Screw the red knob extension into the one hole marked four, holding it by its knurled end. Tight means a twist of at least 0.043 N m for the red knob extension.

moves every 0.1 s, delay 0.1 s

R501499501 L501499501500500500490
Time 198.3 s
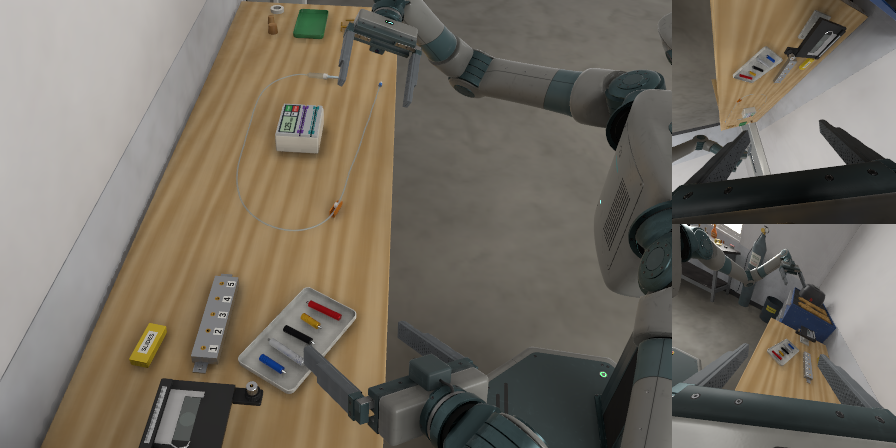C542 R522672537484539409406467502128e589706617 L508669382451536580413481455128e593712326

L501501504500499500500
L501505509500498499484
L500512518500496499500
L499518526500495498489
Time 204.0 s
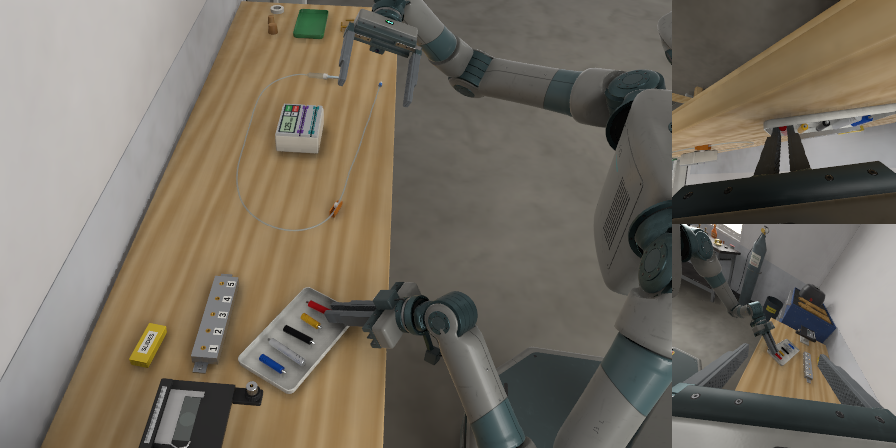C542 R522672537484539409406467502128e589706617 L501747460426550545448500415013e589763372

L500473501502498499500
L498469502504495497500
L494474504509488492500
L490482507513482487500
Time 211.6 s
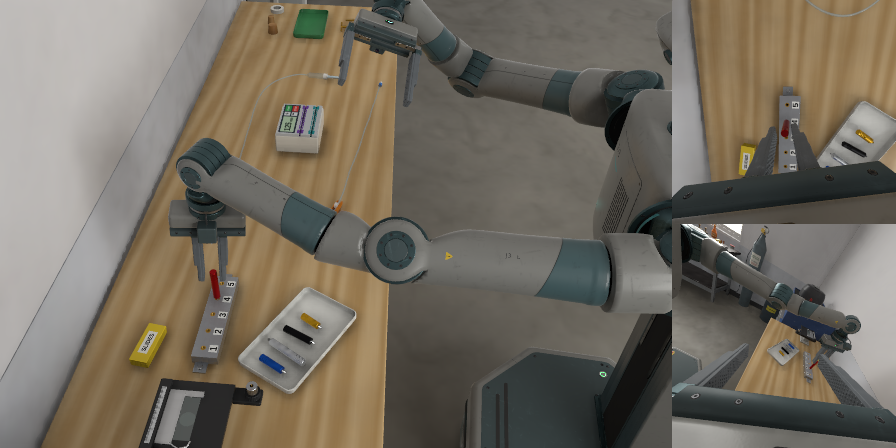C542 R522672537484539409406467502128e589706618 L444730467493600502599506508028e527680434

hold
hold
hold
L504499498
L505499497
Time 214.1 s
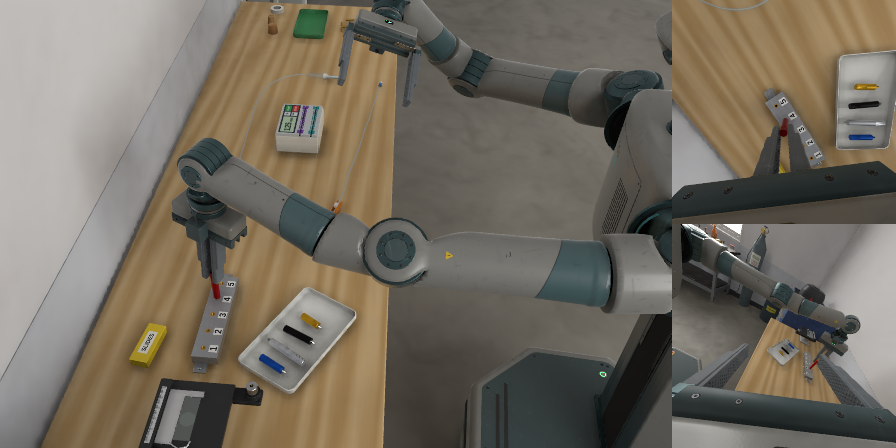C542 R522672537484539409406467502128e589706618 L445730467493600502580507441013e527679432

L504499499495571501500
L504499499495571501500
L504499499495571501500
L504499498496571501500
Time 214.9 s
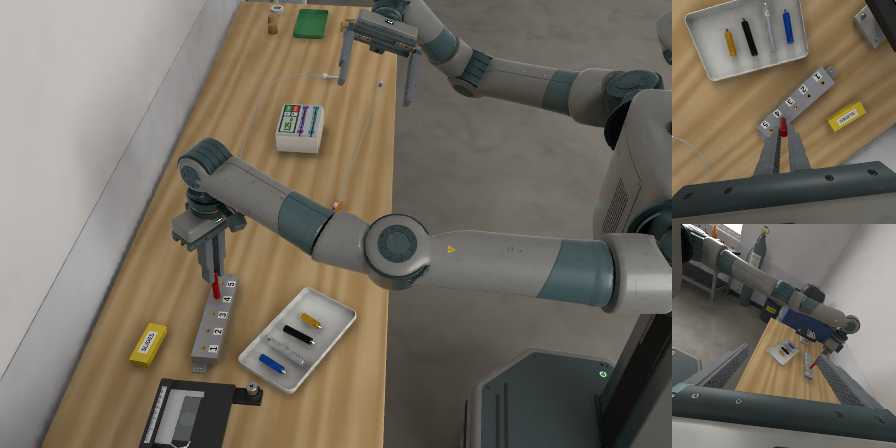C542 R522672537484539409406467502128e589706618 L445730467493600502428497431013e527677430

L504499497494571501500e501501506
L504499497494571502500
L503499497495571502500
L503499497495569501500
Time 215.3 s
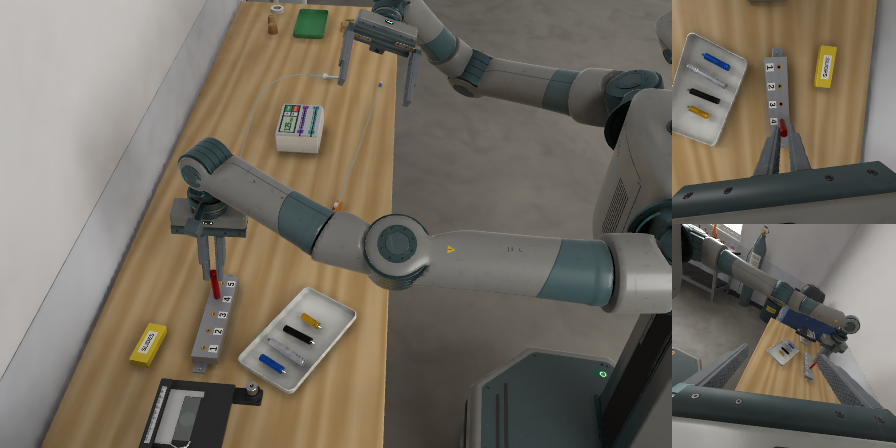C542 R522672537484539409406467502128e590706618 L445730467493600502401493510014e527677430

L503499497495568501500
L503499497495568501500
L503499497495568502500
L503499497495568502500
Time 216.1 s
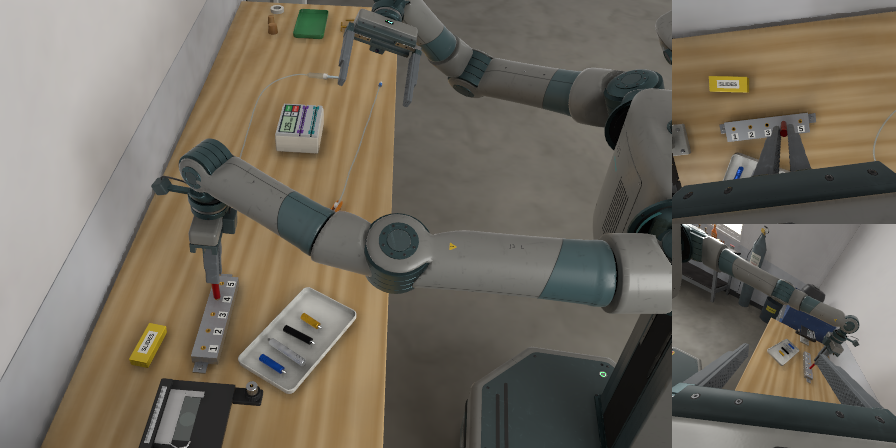C542 R522672537484539409406467502128e589706618 L445730467493600503511498599013e526676428

hold
hold
L503499498501486500510
L503499498502470499509
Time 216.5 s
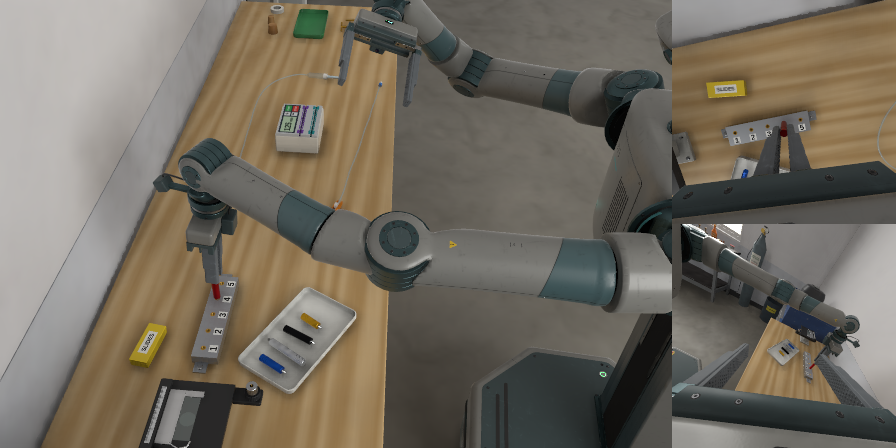C542 R522672537484539409406467502128e589706618 L445730467493600502514499599015e526675429

L502499498503452499500
L502499499504441499500
L502499499505434499500
L503499499505432499500
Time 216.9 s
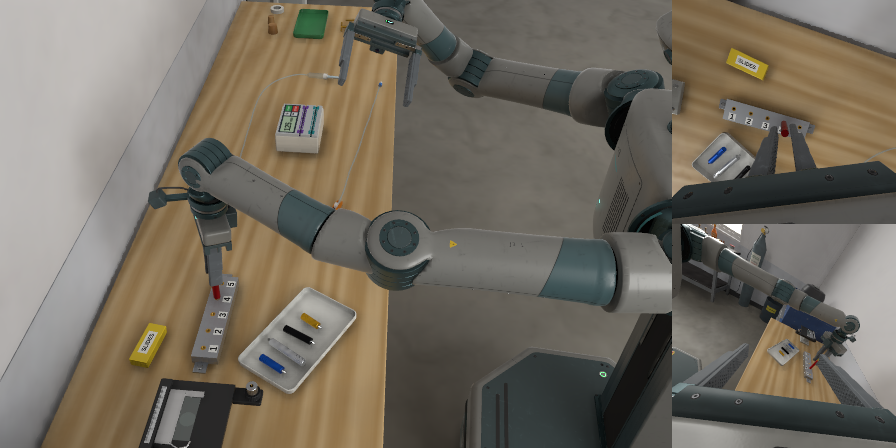C542 R522672537484539409406467502128e589706618 L445730467493600502457496590022e526675429

L503499498505431498500e501504510
L502499499505431498500
L502500499505430499500
L502500499505431499500
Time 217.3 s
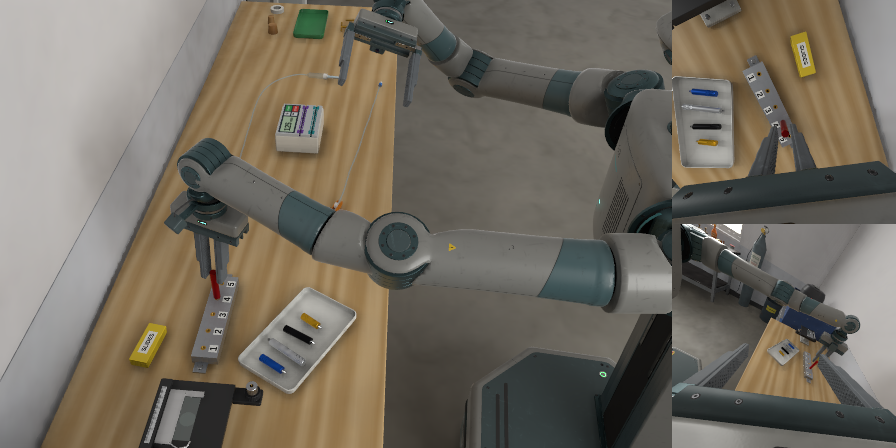C542 R522672537484539409406467502128e589706618 L445730467494600502404494527022e527676430

L503499498505431499500
L502499498505431499500
L502499499505431499500
L502499499505431499500
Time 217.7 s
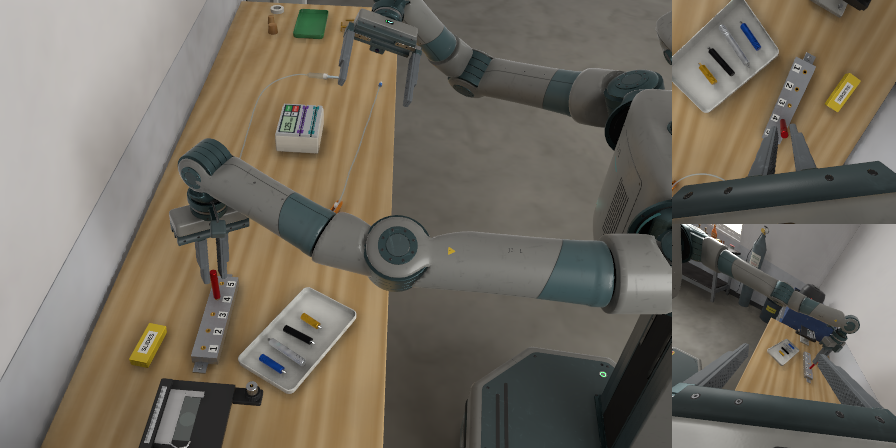C542 R522672537484539409406467502128e589706618 L445730467493600502411495455022e526677430

L502499499505431499500
L502499499505430498500
L502499499505430498500
L503499499505431499500
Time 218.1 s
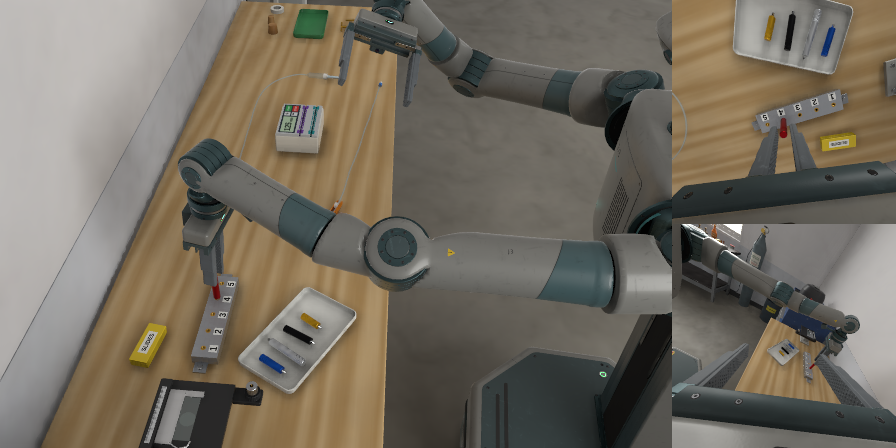C542 R522672537484539409406467502128e589706618 L445730467493600502486501401022e527678430

Re498501498 L503499499505431499500e501505506
L502500498505431499500
L502500499505431498500
L502499499504431498500
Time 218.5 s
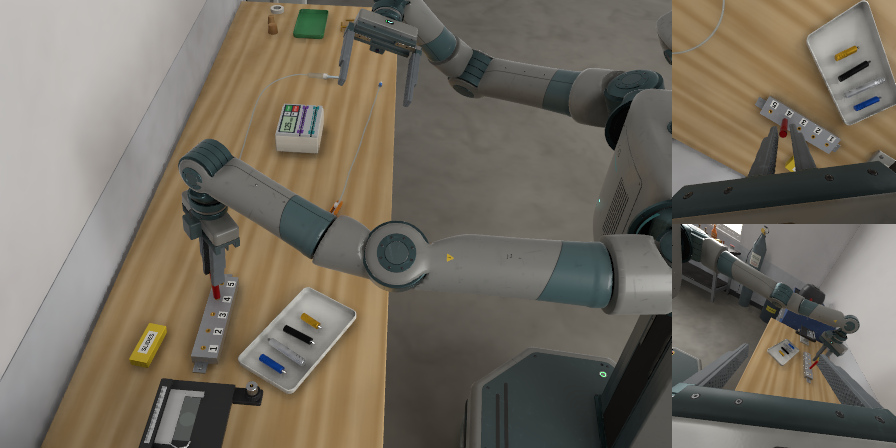C542 R522672537484539409406467502128e589706618 L445730467493600503556506418022e527680431

L503499499504431499500
L503499499504431499500
L503499498505431499500
L502499499505434499500
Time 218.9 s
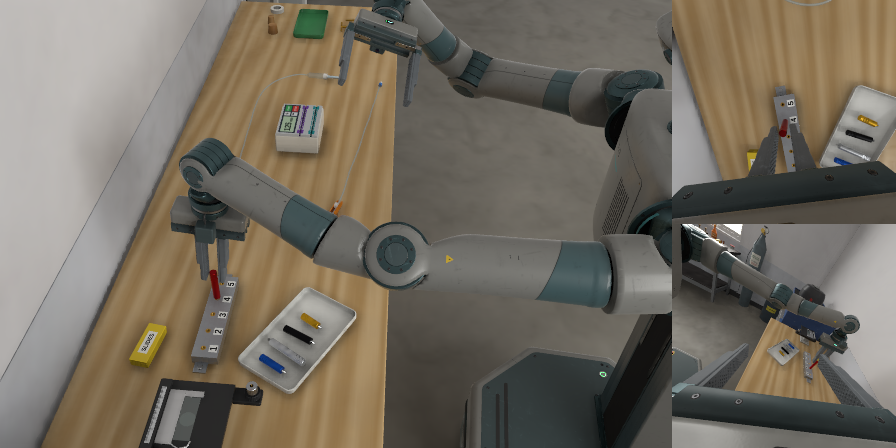C542 R522672537484539409406467502128e589706618 L445730467493600502600507499022e527681432

L502499499505439499500
L502499499503455499500
L503499499502473499488
hold
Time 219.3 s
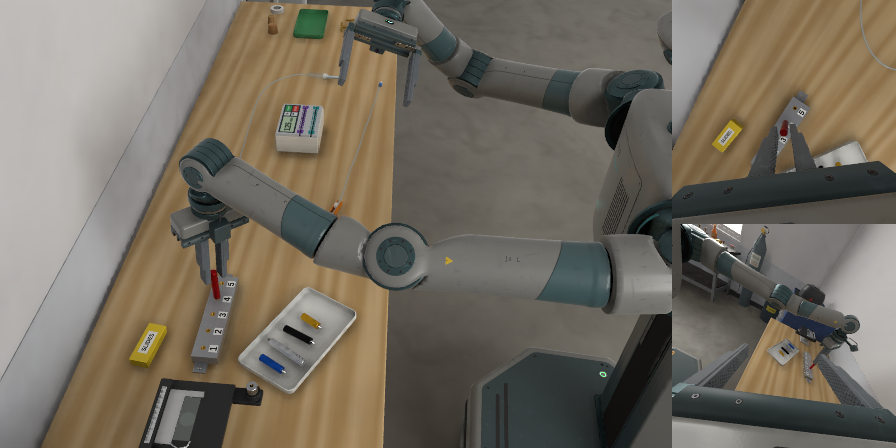C542 R522672537484539409406467502128e589706618 L445730467493600502579505562020e527681432

L503499499500499500500
L502499499499521501500
L502499498497545501496e501498506
L502499498496563501500
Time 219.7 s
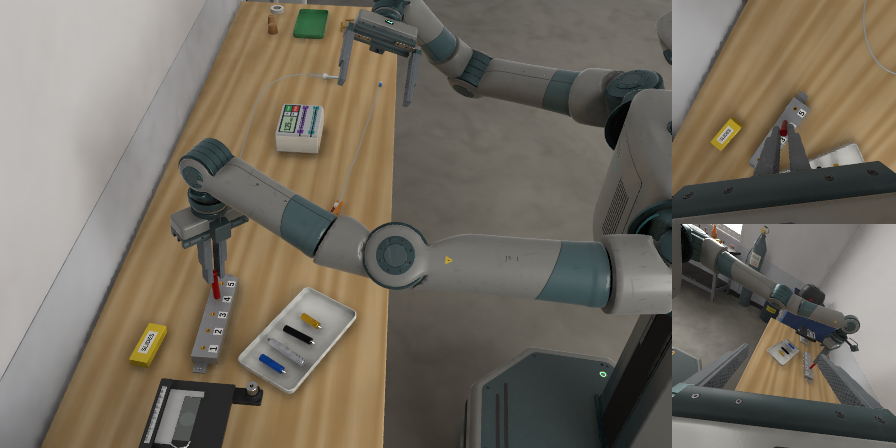C542 R522672537484539409406467502128e589706618 L445730467493600502583505555013e527681432

L503499499495569502500
L503499499495570503500
L503499499495571503500
L503499499495571502500
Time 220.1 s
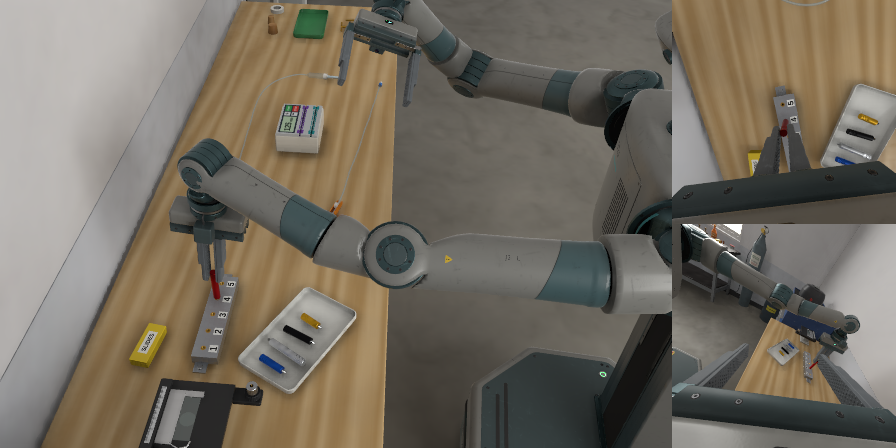C542 R522672537484539409406467502128e589706618 L445730467493600502599507486013e527681432

L503499499495571502500
L504499499495571502500
L504499499495571501500
L504499499495571501500
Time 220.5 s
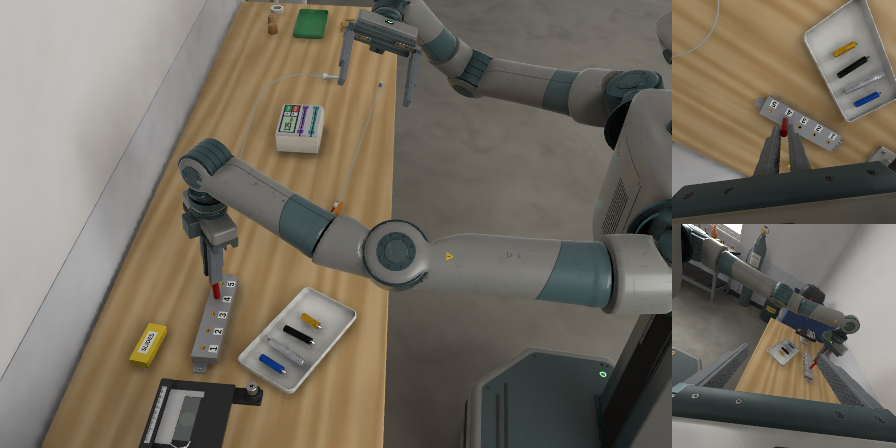C542 R522672537484539409406467502128e589706618 L445730467492600502544505410013e527680431

L504499498495569501500
L504499498496568501500
L504499498496568501500
L504499498495568501500
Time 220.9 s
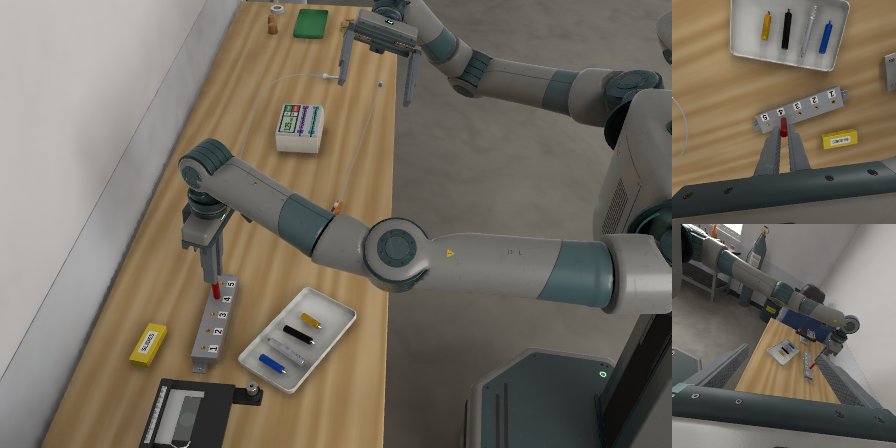C542 R522672537484539409406467502128e589706618 L445730467493600502471500404013e526678430

L504499498495568501500
L504499498494567501500
L503499498495567501500e501499510
L503499498495568502500
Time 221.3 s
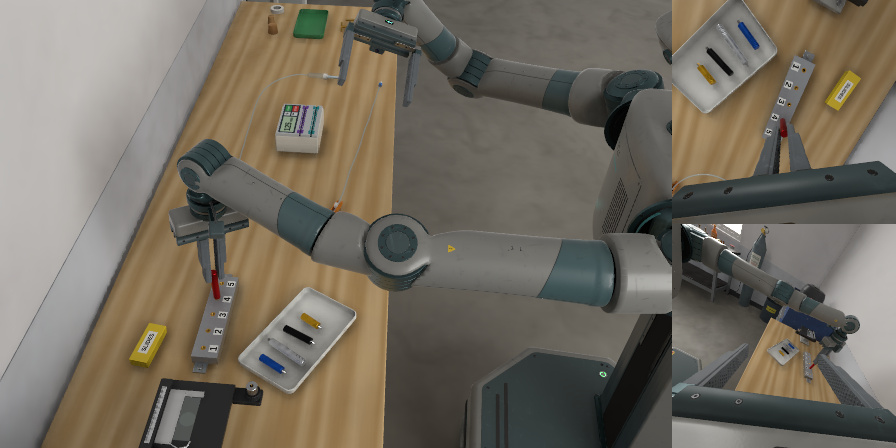C542 R522672537484539409406467502128e589706618 L445731467494600503406495466013e526677430

L503499498495568502500
L503499498495568502500
L503499498495568502500
L503499498495568502500
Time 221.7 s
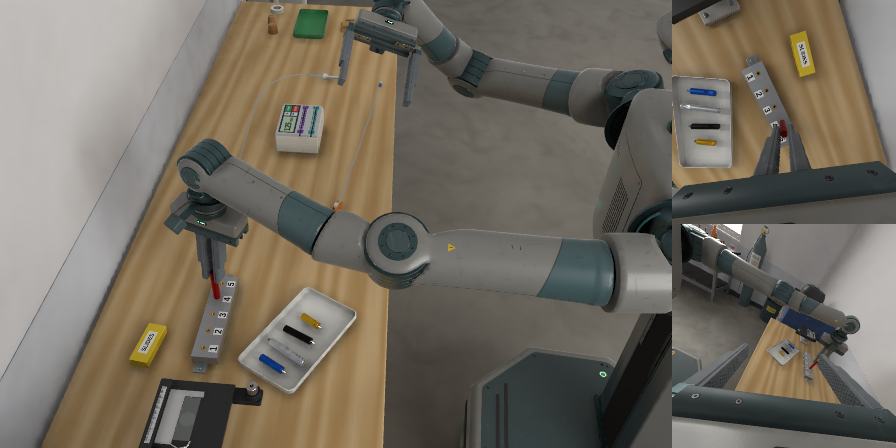C542 R522672537484539409406467502128e589706618 L445731467494600502412493546013e527677431

L503499498495569502500
L503499498495570502500
L503499498495571502500
L503499498496562501500
